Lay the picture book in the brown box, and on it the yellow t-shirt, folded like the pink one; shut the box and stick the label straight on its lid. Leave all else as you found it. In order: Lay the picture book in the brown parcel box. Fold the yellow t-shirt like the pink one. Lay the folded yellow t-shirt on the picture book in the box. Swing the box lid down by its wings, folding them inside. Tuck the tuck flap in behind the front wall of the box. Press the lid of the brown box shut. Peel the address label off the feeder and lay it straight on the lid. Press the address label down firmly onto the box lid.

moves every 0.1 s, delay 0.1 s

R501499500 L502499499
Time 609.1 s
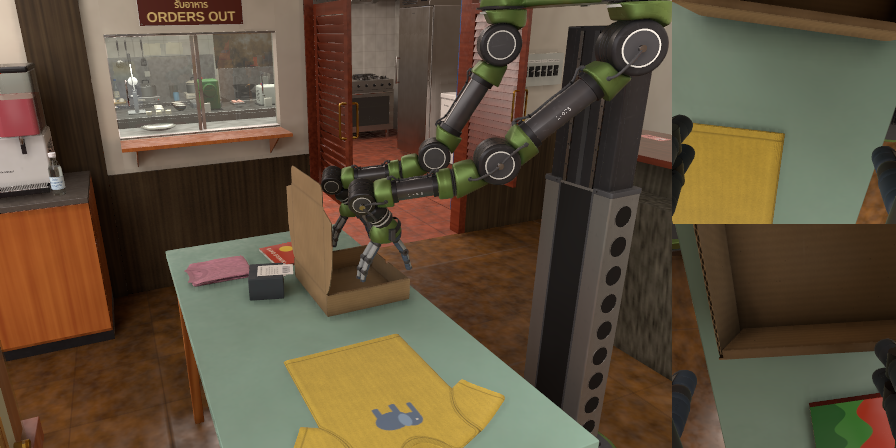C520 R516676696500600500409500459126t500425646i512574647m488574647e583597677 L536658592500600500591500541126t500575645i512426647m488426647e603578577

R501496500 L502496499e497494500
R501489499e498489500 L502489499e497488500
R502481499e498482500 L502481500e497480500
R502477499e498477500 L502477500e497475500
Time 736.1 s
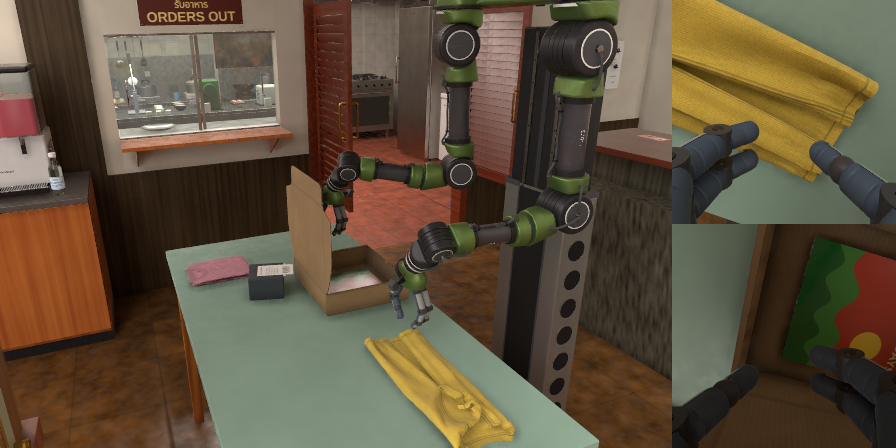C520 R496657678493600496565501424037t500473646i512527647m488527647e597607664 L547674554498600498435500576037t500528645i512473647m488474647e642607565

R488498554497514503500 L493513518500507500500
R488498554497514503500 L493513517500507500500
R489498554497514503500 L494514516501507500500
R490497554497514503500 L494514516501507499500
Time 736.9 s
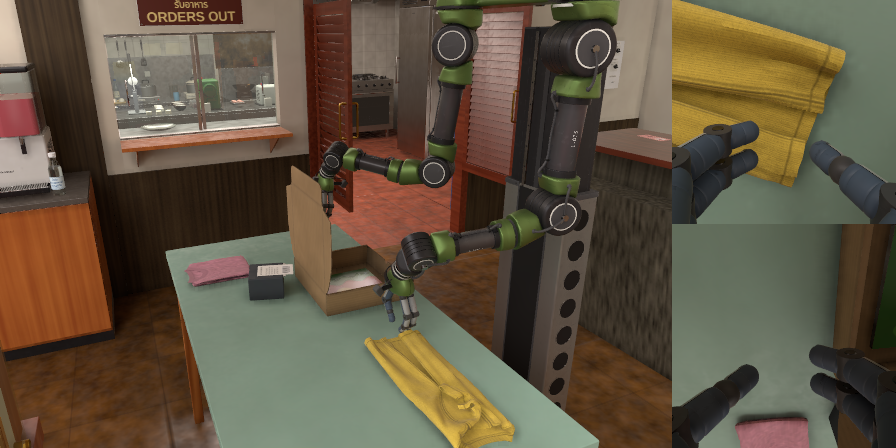C520 R487656716485598490536496407037t500473646i512527647m488527647e580606670 L542684565500600499449501586037t500528645i512473647m488474647e634607564

R494497551498513503500 L497515509501506500500
R495496546497512503500 L498513507501506499500
R496497538498510503500 L499511505501505499500
R497497529499508502500 L500509504500504500500
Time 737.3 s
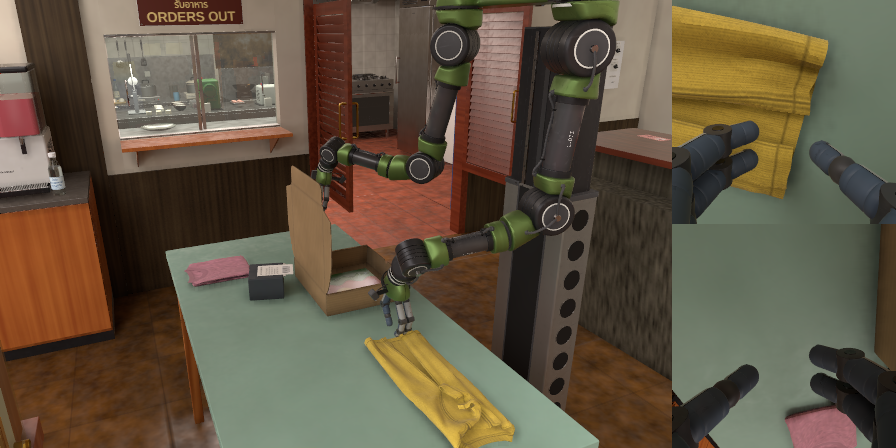C520 R484655733480597489522494403037t500473646i512527647m488527647e573604677 L541689568500600500455501589037t500528645i512473647m488474647e630607563

R499498517 L500505502
R500498507
R501498502
hold
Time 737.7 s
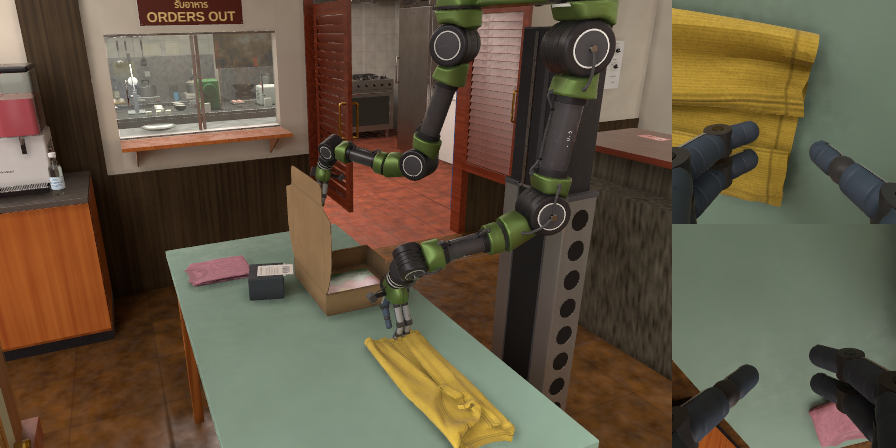C520 R483655739478597490517494402037t500473646i512527647m488527647e571604679 L541691569500600499457501590037t500528645i512473647m488474647e629607563

hold
hold
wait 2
R502499498 L502499498
R502499497
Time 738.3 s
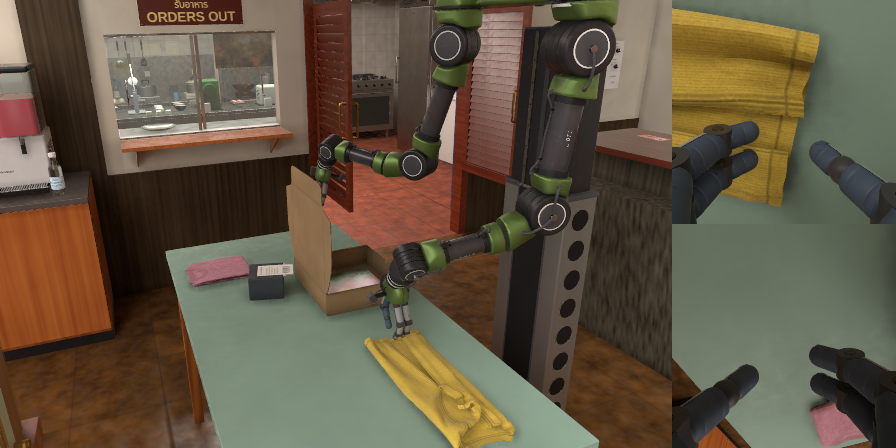C520 R483655739478597490517494402037t500473646i512527647m488527647e571604679 L541691569500600499457501590037t500528645i512473647m488474647e629607563

hold
hold
hold
L501504499
L501509498
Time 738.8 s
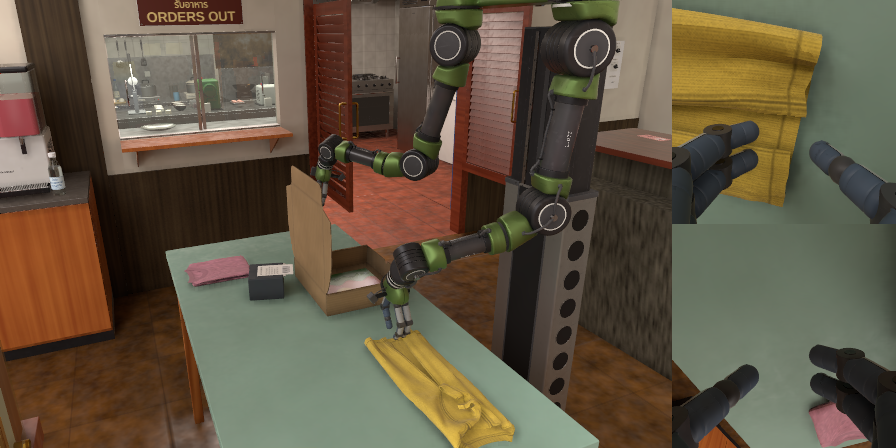C520 R484655738478597490517494402037t500473646i512527647m488527647e571604679 L541691569500600499457501590037t500528645i512473647m488474647e629607563

L501512497501501500500
L502512497
L502508498
hold
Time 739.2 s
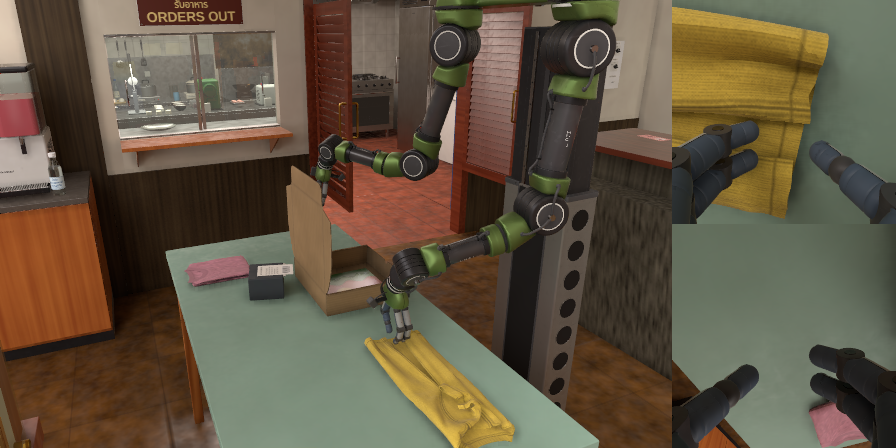C520 R484655738478597490517494402037t500473646i512527647m488527647e571604679 L541695568500600500458500591037t500528645i512473647m488474647e628607563

hold
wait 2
L501500499
L501501499
L501502499
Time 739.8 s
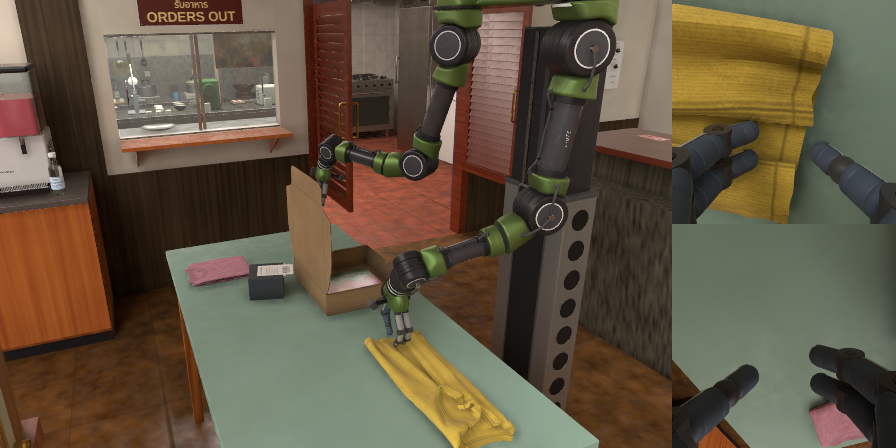C520 R484655738478597490517494402037t500473646i512527647m488527647e571604679 L541695568500600500458500591037t500528645i512473647m488474647e627607563

L501503500
L501503500
hold
L501502500
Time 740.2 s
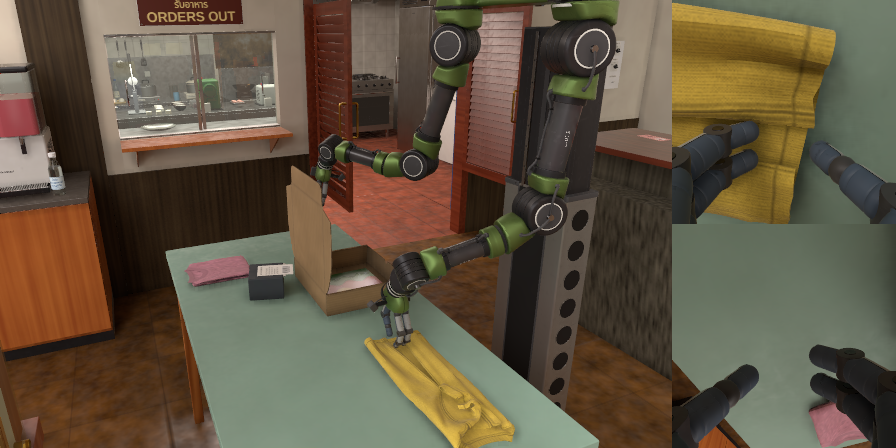C520 R484655738478597490517494402037t500473646i512527647m488527647e571604679 L541697568500600500458500591037t500528645i512473647m488474647e627606563

L501502500
hold
hold
Lm500499500
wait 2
L502502499t500495500i500505500m500504500
L502501498
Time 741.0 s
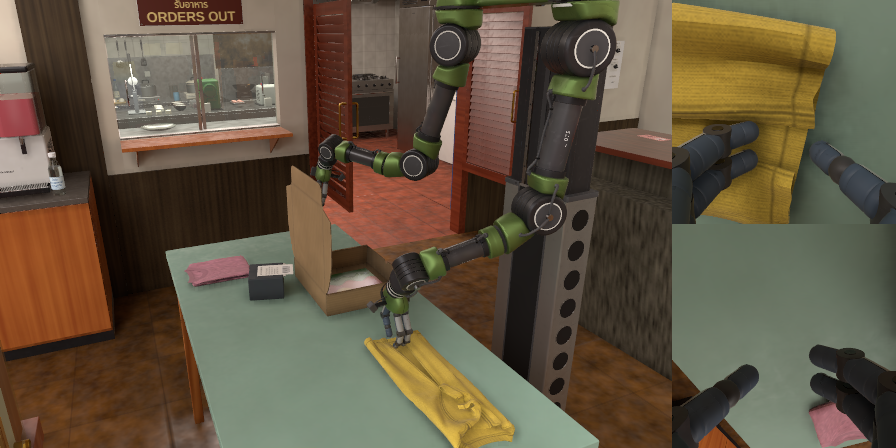C520 R484655738478597490517494402037t500473646i512527647m488527647e571604679 L541697568500600500458500591037t500527645i512473646m488474646e627606563

L503501498t500495500m500504500
L503501498t500495500i500504500m500504500
L503501498t500495500i500504500m500504500
L503502498t500495500i500504500m500504500
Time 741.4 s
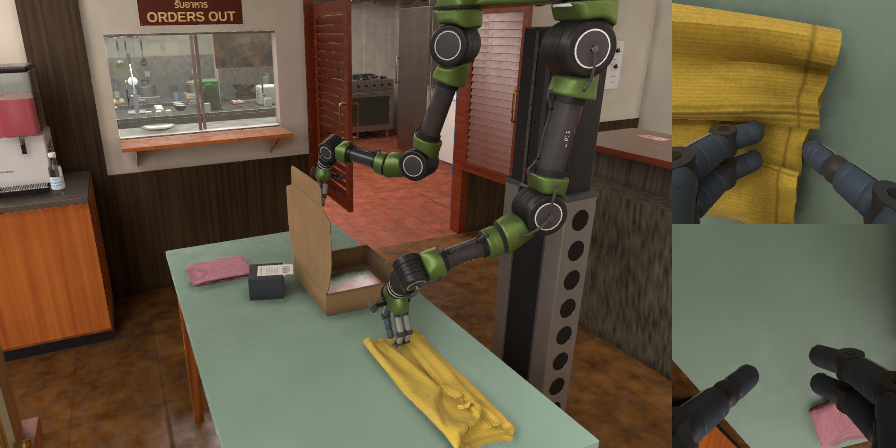C520 R484655738478597490517494402037t500473646i512527647m488527647e571604679 L541697567500600500458500591025t500521645i512478646m488478646e627606563

L503502497t500495500i500504500m500504500
Lt500495500i500504500m500504500
L503501498t500495500i500504501
L503501498t500495500i500504501m500503501
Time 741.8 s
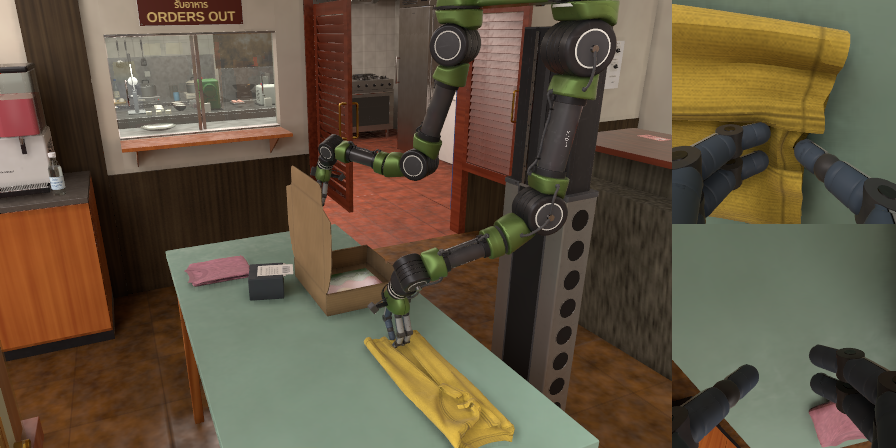C520 R484655738478597490517494402037t500473646i512527647m488527647e571604679 L541697567500600500458500591015t500515645i512483646m488483646e627606563

L503502498t500495500i500504501m500503501
L503502497t500495500i500505500m500504500
Lt500495500i500505500m500505500
L503502498t500495500i500505500
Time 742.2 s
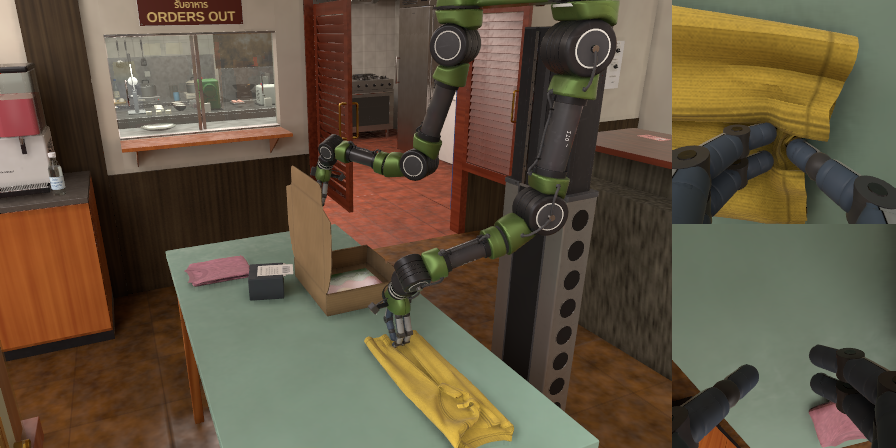C520 R484655738478597490517494402037t500473646i512527647m488527647e571604679 L542697566500600500458500591004t500509646i512488646m488487646e627607563

L503502498t500495500i500505500m500504500
L503502498t500494499i500505500m500504500
L503502498t500494499i500505500m500504500
Lt500498499i500501500m500505500
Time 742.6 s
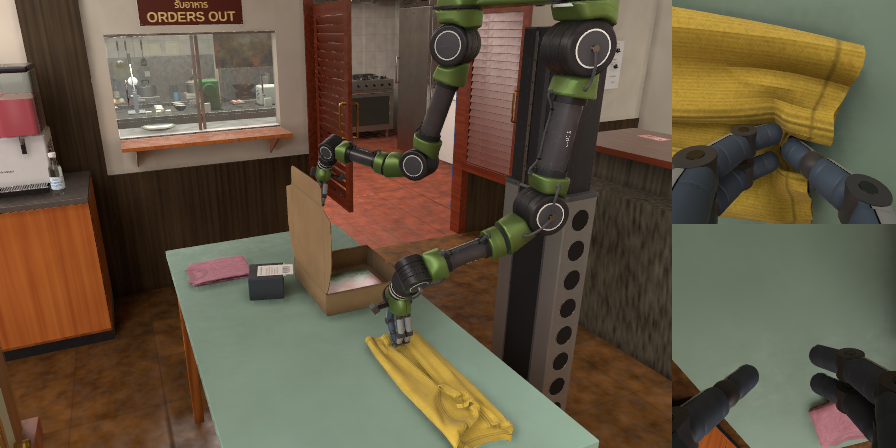C520 R484655739478597490517494402037t500473646i512527647m488527647e571604679 L542697565500600500458500591000t500507647i512491647m488490647e628607562

Lm500505500
L502502499m500506500
Lt500496498i500502499m500502499
Lt500486493i500510496m500508496
Lt500476486i500517492m500516491
Lt500470480i500523488m500521488
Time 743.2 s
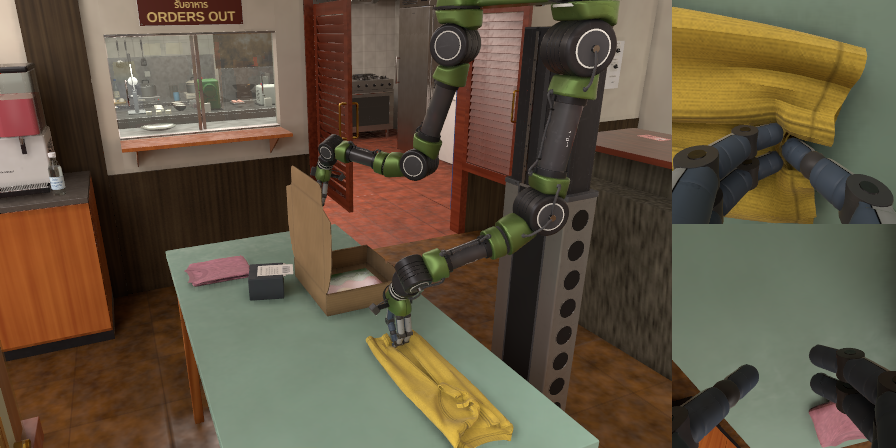C520 R484655738478597490517494402037t500473646i512527647m488527647e571604679 L542697565500600500458500591000t500506646i512491646m488494646e627607562

Lt500471481
Lt500472482i500522489m500520490
hold
L502500500
L502497500
L502494499
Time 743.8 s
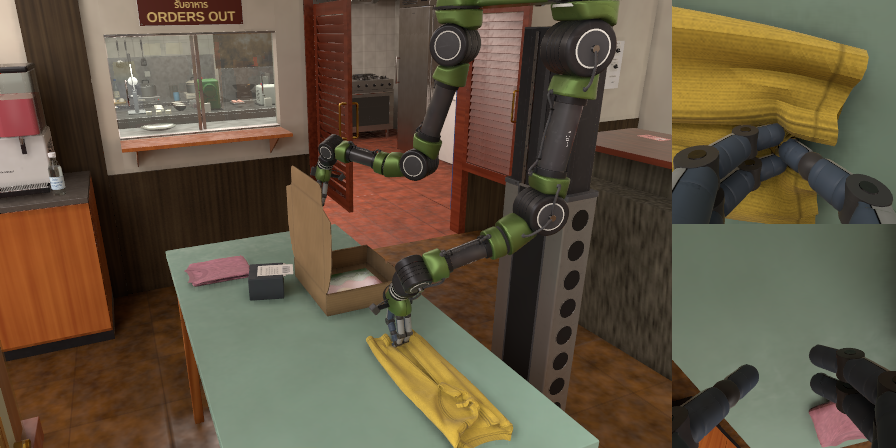C520 R484655738478597490517494402037t500473646i512527647m488527647e571604679 L542696565500600500458500591000t500505645i512492646m488496645e628607562

L502489498
L502485497
L503481497
L503479496
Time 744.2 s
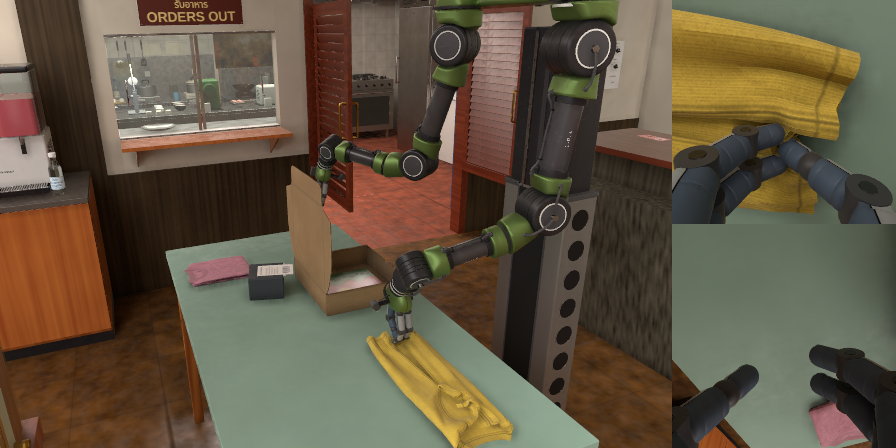C520 R484655738478597490517494402037t500473646i512527647m488527647e571604679 L543691564500600500458500591000t500505645i512492646m488496645e630607563

L503478495
L503478493
L504479492
L505479492
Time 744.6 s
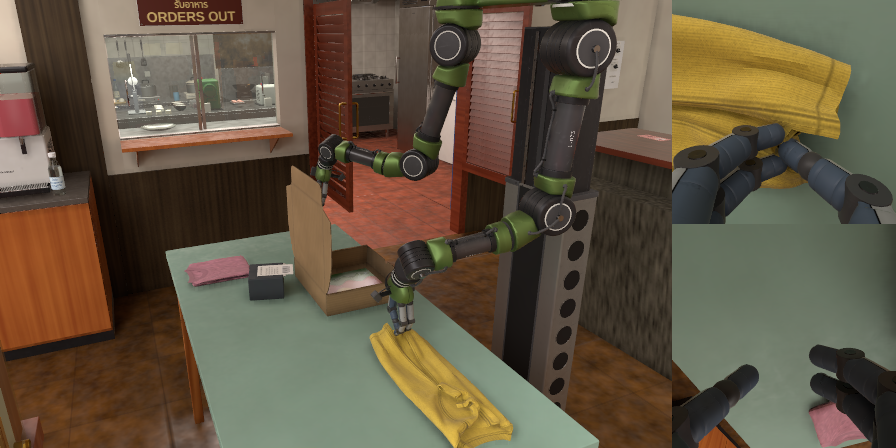C520 R484655738478597490517494402037t500473646i512527647m488527647e571604679 L543685563500600500458500591000t500505645i512492646m488496645e633607563

L505479491
L505479491
L505480490
L506481489
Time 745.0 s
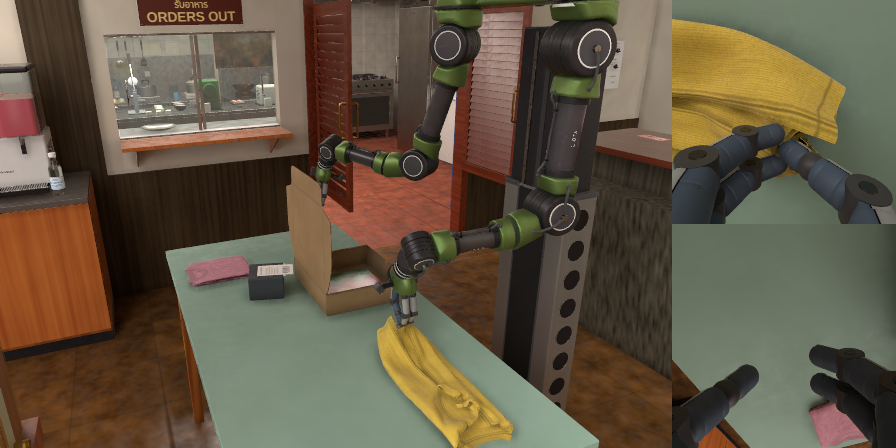C520 R484655738478597490517494402037t500473646i512527647m488527647e571604679 L545678560500600500458500591000t500505645i512492646m488496645e635607563

L507482487500500501500
L507482486
L507483485
L507484485
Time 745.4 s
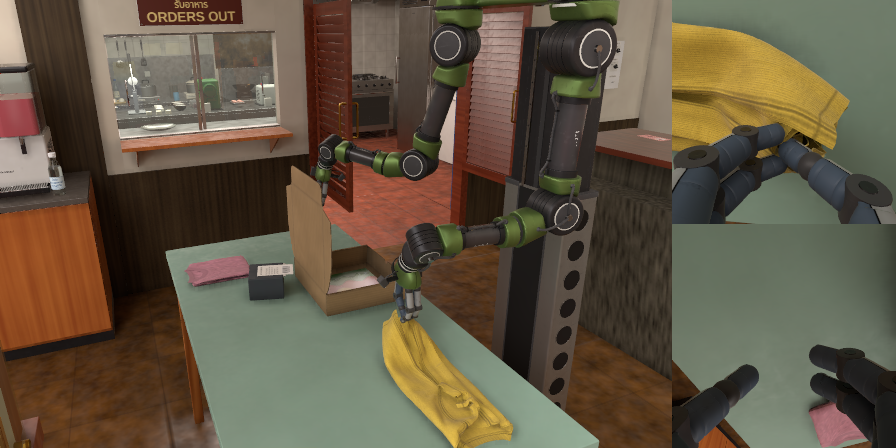C520 R484655738478597490517494402037t500473646i512527647m488527647e571604679 L547671554499600500458499591000t500505645i512492646m488496645e637607564

L507485484499501500500
L507485484
L507486484
L507487486
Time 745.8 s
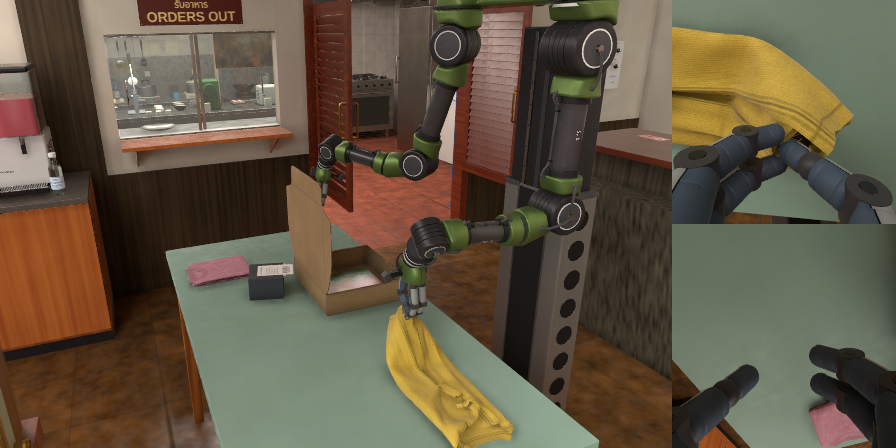C520 R484655738478597490517494402037t500473646i512527647m488527647e571604679 L549667550499600500459500591000t500505645i512492646m488496645e638607564

L506490488
L505492491
L503495494
hold
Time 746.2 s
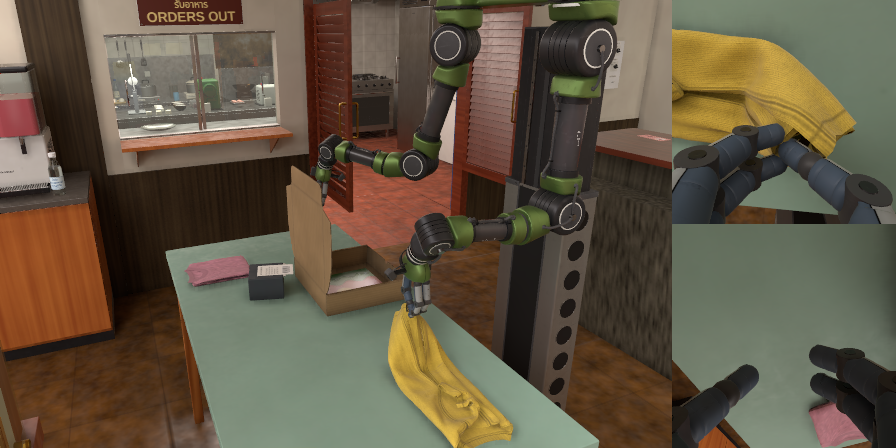C520 R484655738478597490517494402037t500473646i512527647m488527647e571604679 L550664546499600500459500591000t500505645i512492646m488496645e638607564

hold
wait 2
L502500500500500501500
hold
hold
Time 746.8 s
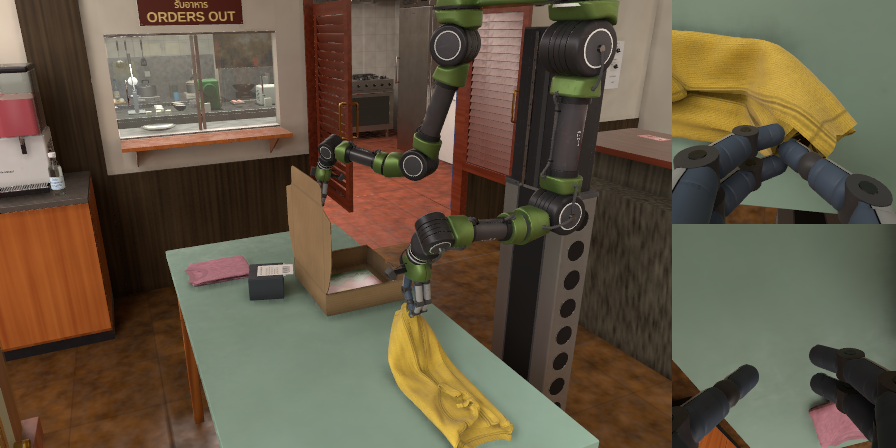C520 R484655738478597490517494402037t500473646i512527647m488527647e571604679 L550664546499600499459500591000t500505645i512492646m488496645e638607564

L502498497
L503496494
L505494490
L506493487500500501500
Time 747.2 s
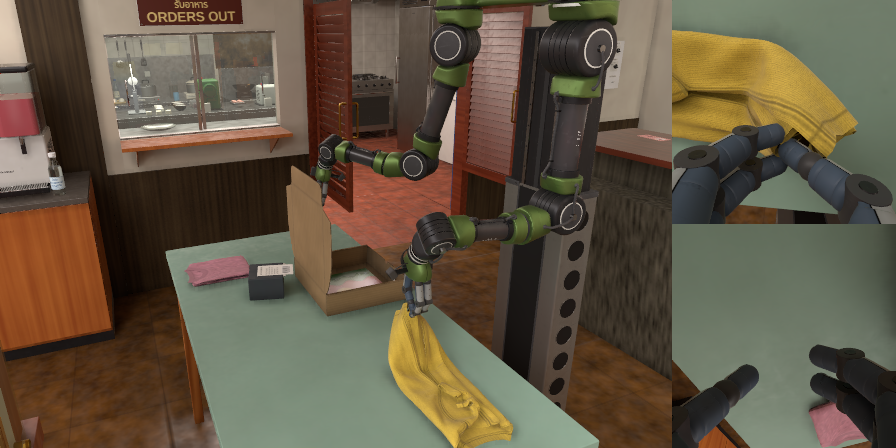C520 R484655738478597490517494402037t500473646i512527647m488527647e571604679 L551663545498600499459500591000t500505645i512492646m488496645e638607564

L507492484
L509492482501500501500
L509492480
L509492480500501501500
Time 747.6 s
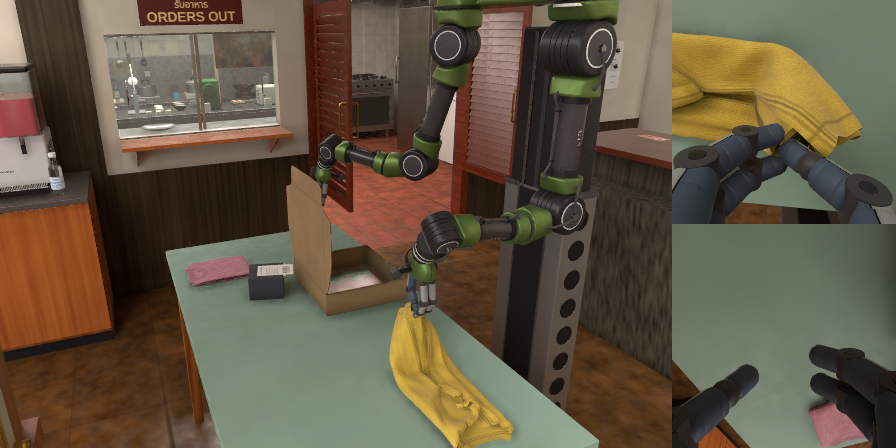C520 R484655738478597490517494402037t500473646i512527647m488527647e571604679 L553660540497600500459499591000t500505645i512492646m488496645e638607564

L509493480500500501500
L509494479500500502500
L509495479
L509496479
